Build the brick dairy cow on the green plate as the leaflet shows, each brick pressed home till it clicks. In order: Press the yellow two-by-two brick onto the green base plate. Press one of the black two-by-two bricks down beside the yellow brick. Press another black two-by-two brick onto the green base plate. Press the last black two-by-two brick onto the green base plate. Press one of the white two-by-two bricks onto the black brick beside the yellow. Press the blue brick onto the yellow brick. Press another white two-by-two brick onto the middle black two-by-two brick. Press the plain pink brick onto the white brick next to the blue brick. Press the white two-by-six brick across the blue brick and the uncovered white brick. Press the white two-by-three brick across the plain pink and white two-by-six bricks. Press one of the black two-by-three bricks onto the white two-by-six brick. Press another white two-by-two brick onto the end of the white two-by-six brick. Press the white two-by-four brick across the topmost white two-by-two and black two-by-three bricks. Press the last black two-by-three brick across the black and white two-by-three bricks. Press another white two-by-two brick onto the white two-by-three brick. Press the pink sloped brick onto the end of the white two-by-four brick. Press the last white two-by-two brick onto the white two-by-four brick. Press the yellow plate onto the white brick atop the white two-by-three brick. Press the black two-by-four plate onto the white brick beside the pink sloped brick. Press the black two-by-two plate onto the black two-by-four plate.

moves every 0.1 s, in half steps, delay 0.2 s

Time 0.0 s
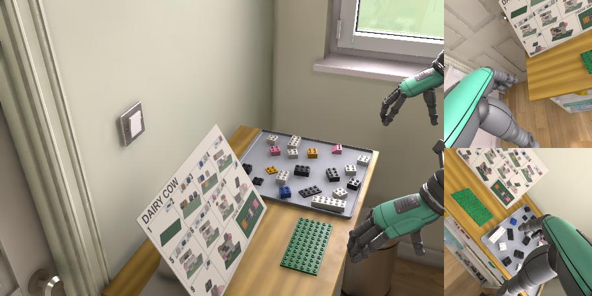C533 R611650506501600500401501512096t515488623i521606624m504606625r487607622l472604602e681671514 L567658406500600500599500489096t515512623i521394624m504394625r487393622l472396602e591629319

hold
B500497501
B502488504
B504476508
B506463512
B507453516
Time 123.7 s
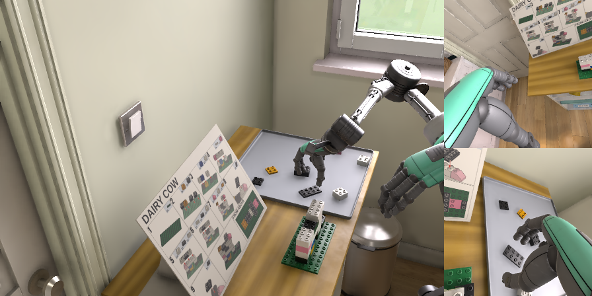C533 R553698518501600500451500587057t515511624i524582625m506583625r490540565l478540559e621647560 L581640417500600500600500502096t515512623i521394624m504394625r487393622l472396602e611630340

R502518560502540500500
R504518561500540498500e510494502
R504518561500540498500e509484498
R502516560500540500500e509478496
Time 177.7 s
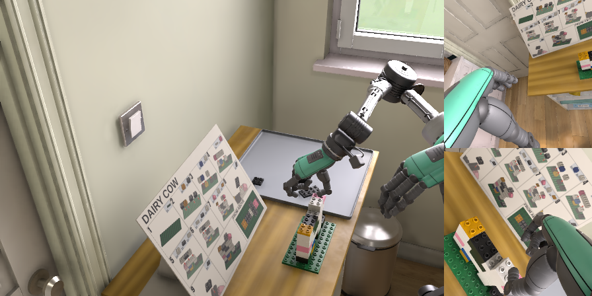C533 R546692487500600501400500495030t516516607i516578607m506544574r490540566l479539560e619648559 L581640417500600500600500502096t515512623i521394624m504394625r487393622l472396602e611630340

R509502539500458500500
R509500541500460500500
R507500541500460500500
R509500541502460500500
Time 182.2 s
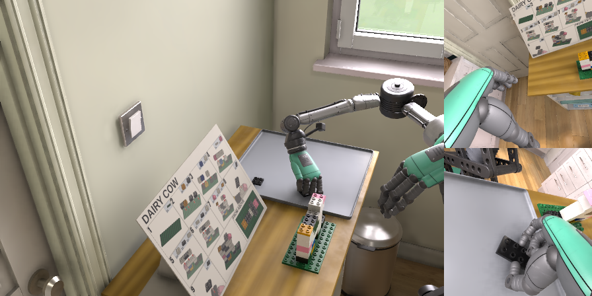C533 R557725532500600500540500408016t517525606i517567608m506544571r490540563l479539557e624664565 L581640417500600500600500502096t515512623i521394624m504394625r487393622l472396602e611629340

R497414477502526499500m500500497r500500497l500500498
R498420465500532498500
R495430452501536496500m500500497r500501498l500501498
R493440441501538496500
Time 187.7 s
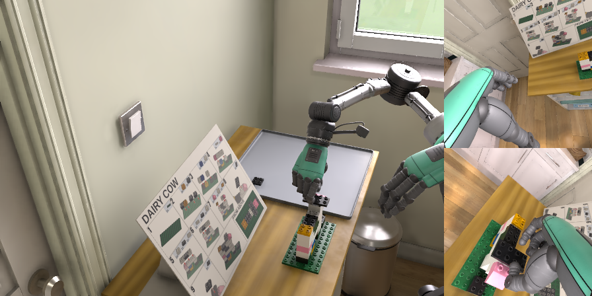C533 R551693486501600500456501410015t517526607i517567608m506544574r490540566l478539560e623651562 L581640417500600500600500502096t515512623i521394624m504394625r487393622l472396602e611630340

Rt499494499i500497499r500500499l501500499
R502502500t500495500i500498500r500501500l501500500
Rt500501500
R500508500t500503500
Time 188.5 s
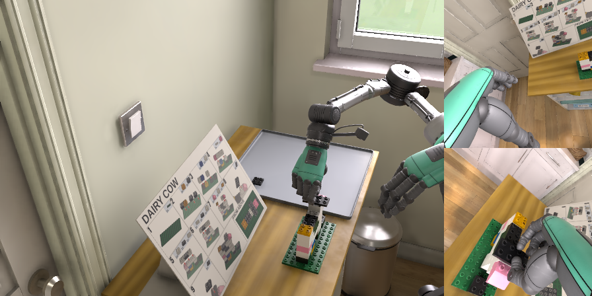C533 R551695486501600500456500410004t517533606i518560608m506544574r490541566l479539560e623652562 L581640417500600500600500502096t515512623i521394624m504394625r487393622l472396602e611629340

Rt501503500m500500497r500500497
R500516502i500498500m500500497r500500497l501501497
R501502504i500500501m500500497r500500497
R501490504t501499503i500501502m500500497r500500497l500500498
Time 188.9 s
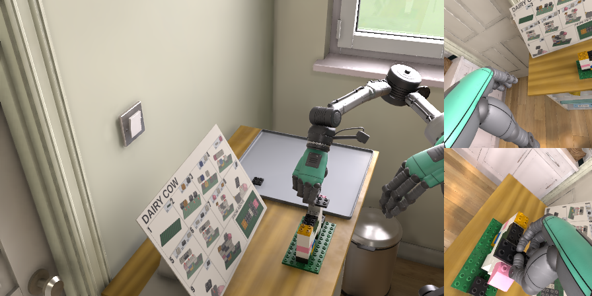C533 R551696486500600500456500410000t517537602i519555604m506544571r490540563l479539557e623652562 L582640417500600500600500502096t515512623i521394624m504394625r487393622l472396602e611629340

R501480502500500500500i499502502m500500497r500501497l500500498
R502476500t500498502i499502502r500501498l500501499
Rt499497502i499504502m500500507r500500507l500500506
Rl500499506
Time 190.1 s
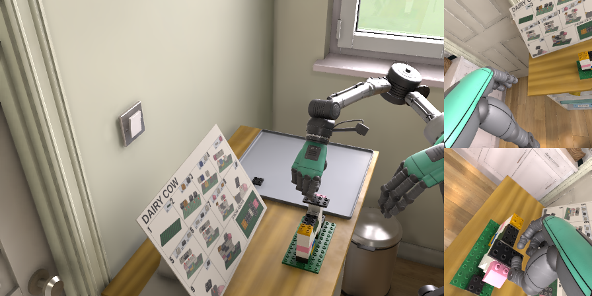C533 R550691487501600501456501410007t517531607i518563608m507544574r490540566l478539560e623651562 L581640417500600500600500502096t515512623i521394624m504394625r487393622l472396602e611629340

R468532595500498500500
R469536598t500498499
R471538598502498500500t501499499
R470538596502498500500
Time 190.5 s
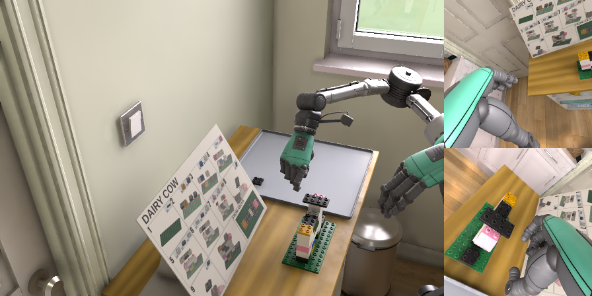C533 R544694504501600500457500410029t515517608i516578608m507544574r490540566l478539560e625655564 L581640417500600500600500502096t515512623i521394624m504394625r487393622l472396602e611630340

R466538595502496500500
R460538591e477510495
R453538588500498500500
R446538582500498500500
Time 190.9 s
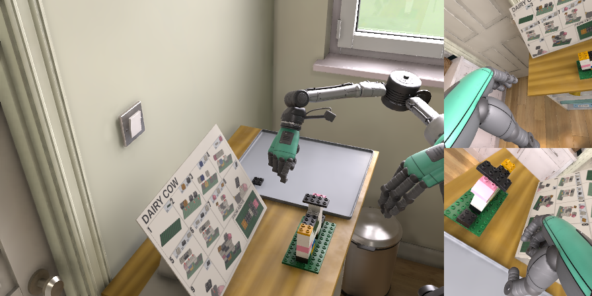C533 R538702523500600500459501409030t516516607i516578608m507544574r490540566l478539560e625658565 L581640417500600500600500502096t515512623i521394624m504394625r487393622l472396602e611630340

R439538576
R436540563501498502500
R439540550
R455534533
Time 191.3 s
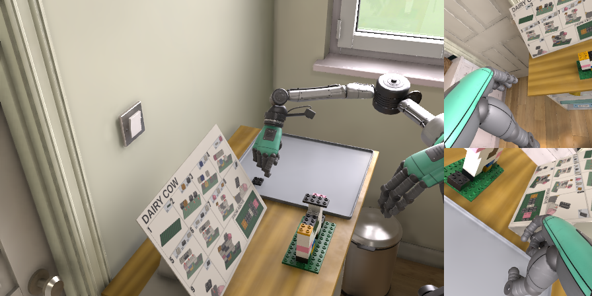C533 R527710540501600500460500408030t516516607i516578608m507544574r490540566l478539560e616658561 L581640417500600500600500502096t515512623i521394624m504394625r487393622l472396602e611630340

R473528518
R488516507
hold
hold
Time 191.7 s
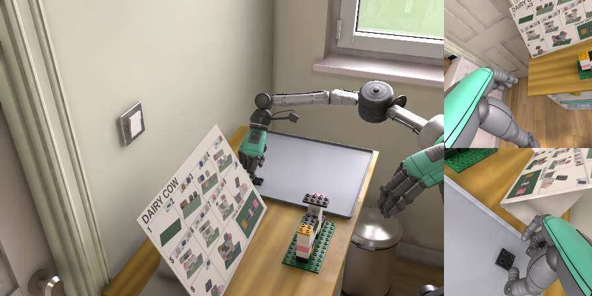C533 R518717548500600500461500408030t516516607i516578608m507544574r490540566l478539560e604661554 L581640417500600500600500502096t515512623i521394624m504394625r487393622l472396602e611630340

hold
R502526500t501505500i501496500
R501550502
R501552502i501495500
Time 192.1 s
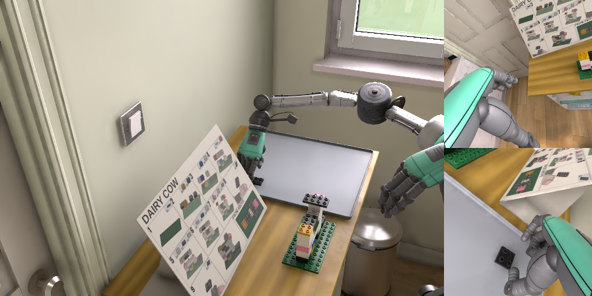C533 R517718548500600501461501408030t516516607i516578608m507544574r490540566l478539560e604661553 L581640417500600500600500502096t515512623i521394624m504394625r487393622l472396602e611630340

R500534502t500503500i500495500
Ri500495500
Ri500495500
R502502500t501501500i501495500
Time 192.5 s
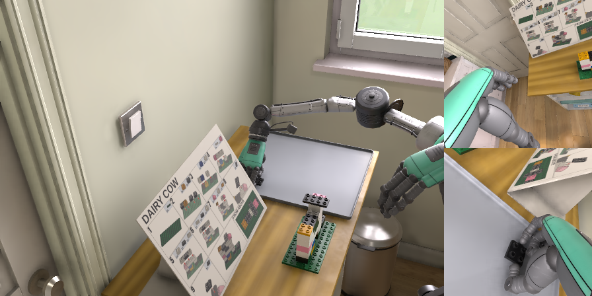C533 R517727549500600500461500408021t516522607i517571608m507544574r490540566l478539560e603665553 L581640417500600500600500502096t515512623i521394624m504394625r487393622l472396602e611630340

Rt501503500i501495500
Rt500501500i500499500
Rt500502499i500499499r500500499l500500499
Rt500503498i500497498m500500497r500500497l501500497
R500498500
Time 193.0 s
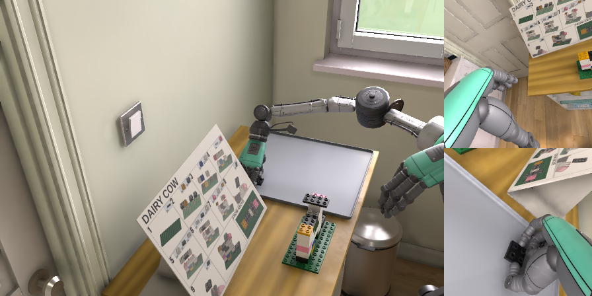C533 R517727549500600501461500408017t517523607i517567608m507544574r490540566l478539559e603665553 L581640417500600500600500502096t515512623i521394624m504394625r487393622l472396602e611630340

R500482500t500503499i501495499m500500497r500500497l501501497
R505462497m500500497r500500497
R522440485m500500497r500500497l500500498
R544430471500500498500m500500497r500500497l500500498
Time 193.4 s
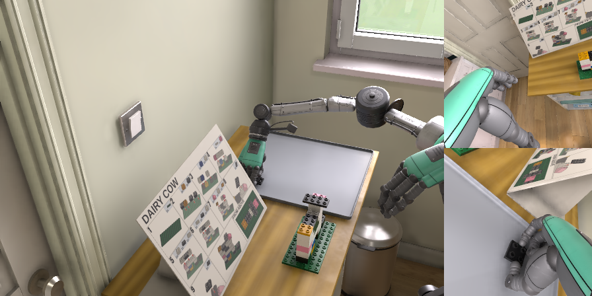C533 R517725549500600501461501408016t517525606i517567608m507544570r490540563l479539556e603664553 L581640417500600500600500502096t515512623i521394624m504394625r487393622l472396602e611630340

R561430450
R568438436499502496500m500500497r500501498l500501498
R566446421
R560450411499502496500
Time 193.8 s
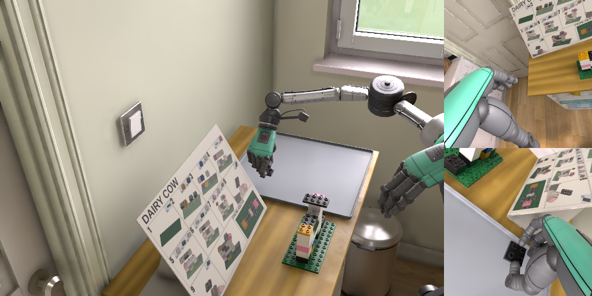C533 R526712541500600501461501408016t517525607i518567608m507544567r490540559l479540554e613659559 L581640417500600500600500502096t515512623i521394624m504394625r487393622l472396602e611630340

R551452403499502494500m500501499r499501499l500501499
R544454401497502493500
R536454398
R534454397497500495500
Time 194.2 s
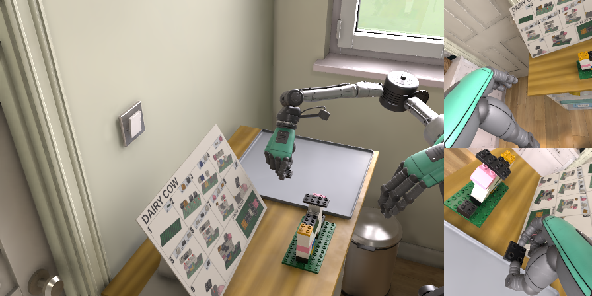C533 R538702523503600501459502409016t517525607i518567608m507545564r490542558l478541552e624658564 L581640417500600500600500502096t515512623i521394624m504394625r487393622l472396602e611630340

R535454395499502496500
R534458397499502496500
R535468401
R535482412497500497500e484484488
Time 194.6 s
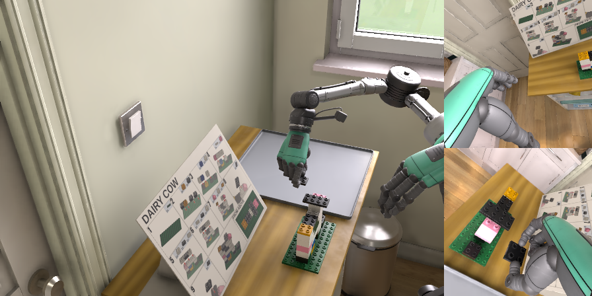C533 R545693502506600500458503409016t517525607i518567608m507545564r490542558l478541552e624654563 L581640417500600500600500502096t515512623i521394624m504394625r487393622l472396602e611630340

R526506442
R513524472
R503522495
R502510500
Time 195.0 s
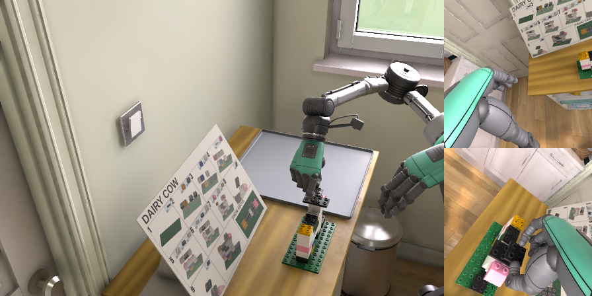C533 R551691487508600499458503409016t517525607i518567608m507545564r490542558l478541552e621650561 L581640417500600500600500502096t515512623i521394624m504394625r487393622l472396602e611629340

hold
hold
R500500500503504497500
R500502500506506493500
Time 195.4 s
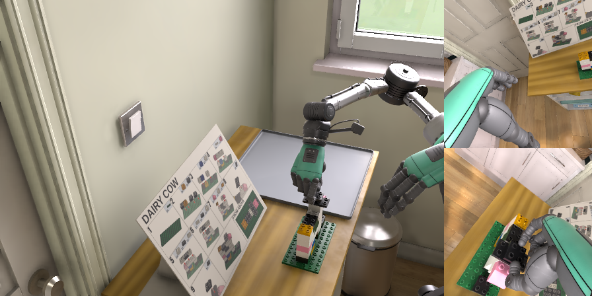C533 R551693487508600499458502409016t517525607i518567608m507545564r490542558l478541552e621651561 L581640417500600500600500502096t515512623i521394624m504394625r487393622l472396602e611630340

R500504498506504493500
R500504498
R500506500
R500508500
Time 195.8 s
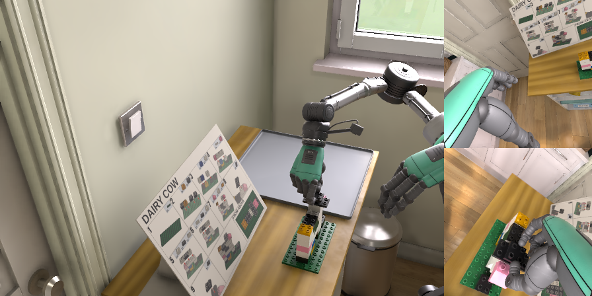C533 R551694486512599502456507411016t517525607i518567608m507545564r490542558l478541552e620649560 L581640417500600500600500502096t515512623i521394624m504394625r487393622l472396602e611630340

R502506500
hold
hold
R500502500
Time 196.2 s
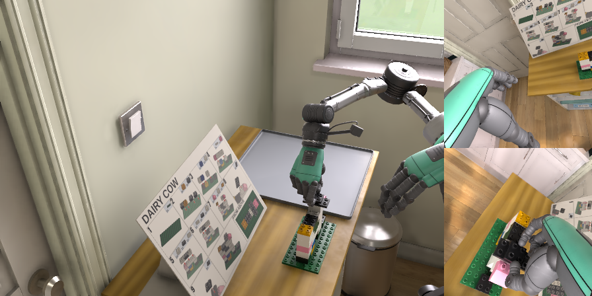C533 R551695487511599501456506411016t517525607i518567608m507545564r490542558l478541552e620649560 L581640417500600500600500502096t515512623i521394624m504394625r487393622l472396602e611629340

Rt499502499i500496499
Rt500501500i500499500
R500500500t500499500i500501500
R500494500t500498500
R500488500499500504500t500497500i500502500
R500482500499500514500t500497500i500503500
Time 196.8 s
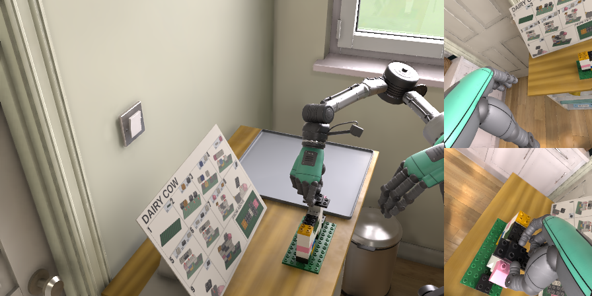C533 R551695487512599502456507411017t517525607i517568608m507545564r490542558l478541552e620649560 L581640417500600500600500502096t515512623i521394624m504394625r487393622l472396602e611630340

R500482498497500520500t499497500i499505500m500499504r500500502l500500502
R500486498498500516500m500499507l500500503
R500494500t500499500m500499507r500499506l500499504
Rm500500505l501498505
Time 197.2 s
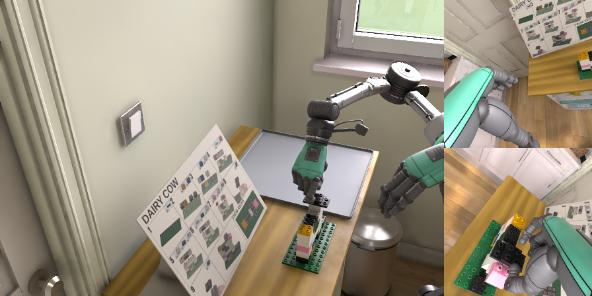C533 R551692486502600500455501411023t516521607i517572608m507544567r490542559l478541553e623650561 L581640417500600500600500502096t515512623i521394624m504394625r487393622l472396602e611630340

Rm500500503r500499504l501498503
Rt500503500i500497500m500500502r500499503l501499503
R500500500t501509500i501491500
R500502500t501512500i502488500
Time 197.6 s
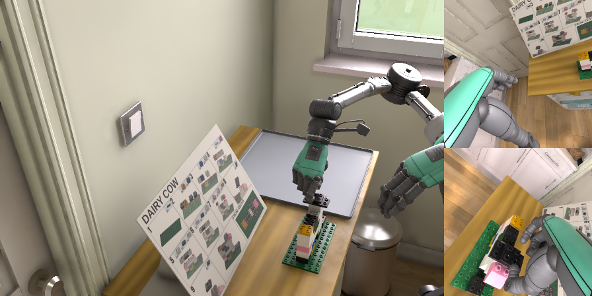C533 R551692486501600500455501411023t517520607i516573608m507544573r490540565l478539558e623651562 L581640417500600500600500502096t515512623i521394624m504394625r487393622l472396602e611630340

R500504500i501494500
Rt500506500i500495500
Rt500500499i500499500
Rt500495498i501495498m500500499r500500499l500500499
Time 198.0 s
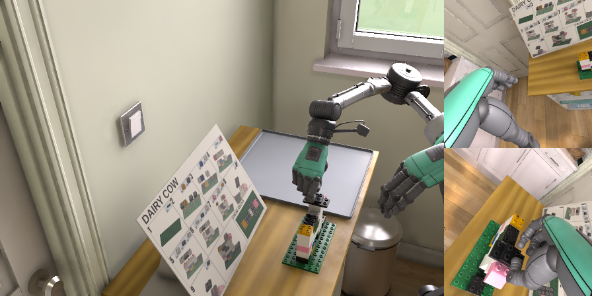C533 R551692486501600500455501411006t518532607i518563608m507543574r490540566l479539560e623651562 L581640417500600500600500502096t515512623i521394624m504394625r487393622l472396602e611630340

R502502500t500497500i500498500m499500500r500501500l501500500
R500504500t500502500i499500500l500500501
R500512500t500502500i500499500l501500500
R500520500t500501500i500500499m500500501l500501500
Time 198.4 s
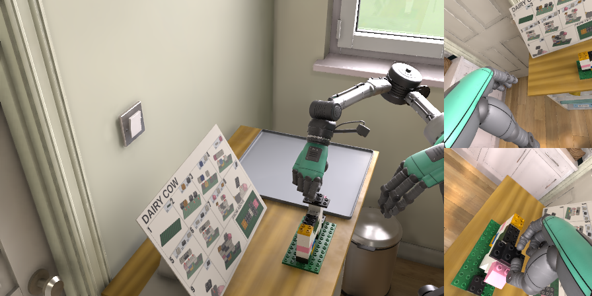C533 R551692486501600500455501411007t518530606i518559608m506543574r490540566l479539559e623651562 L581640417500600500600500502096t515512623i521394624m504394625r487393622l472396602e611630340

R502526500i500499500l501500500
R502528500t500503500i500497500m500500499r500500499l500500499
R500526500t501505499i501495499m500500497r500500497l500500497
Rm500500497l501500497
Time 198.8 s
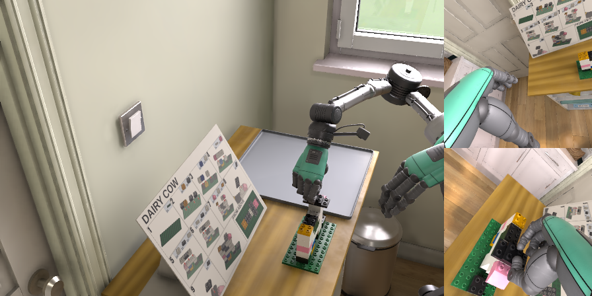C533 R551694486500600500455500411003t517533604i518559606m506543574r490541566l479539560e624652562 L582640417500600500600500502096t515512623i521394624m504394625r487393622l472396602e611629340

R500510502t501503501m500500497r500500497
R501496504m500500497r500500497l501501498
R501486504m500500497l500500498
R501478502i499501501m500500497r500500497l500500498
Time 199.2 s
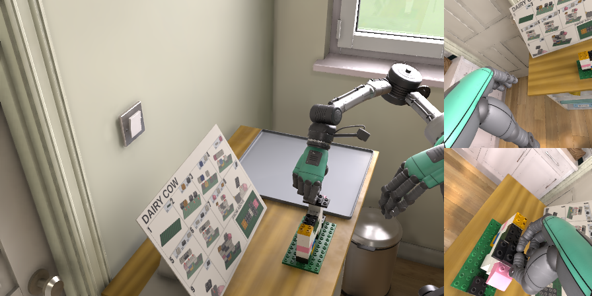C533 R551695486500600501455501410000t518538603i519555605m506543570r490541563l479539556e623652562 L581640416500600500600500502096t515512623i521394624m504394625r487393622l472396602e611630340

R502480499t500496503i499505503m500500503r500500502l500500502
R500490498l500499503
Rm500500503r500500503
Rm500500502r500500502l500500502
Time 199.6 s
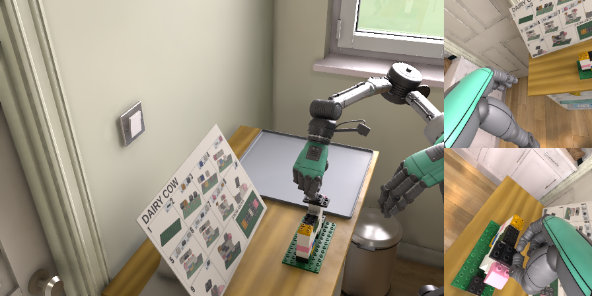C533 R551692486501600500455501411000t518536606i519557607m506543570r490540562l479540556e624651562 L581640417500600500600500502096t515512623i521394624m504394625r487393622l472396602e611630340

Rm500500502r500500502l500500502
Rm500500502r500500502
R500492500t500496500i499505500m500501502
R500478500t499490501i498510499
R502456500t498486500i498515499
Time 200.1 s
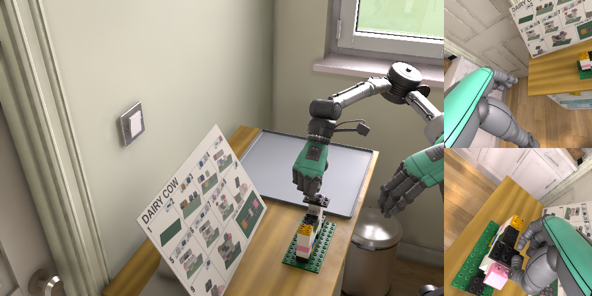C533 R551692486501600500455501411002t518534607i518559608m506543573r490540565l478539559e623650562 L581640417500600500600500502096t515512623i521394624m504394625r487393622l472396602e611630340

R504436501t498486503i498516503
R510422511t497484510i498517512
R523418524t499485515i499516517
R540430540t501485513i500513512
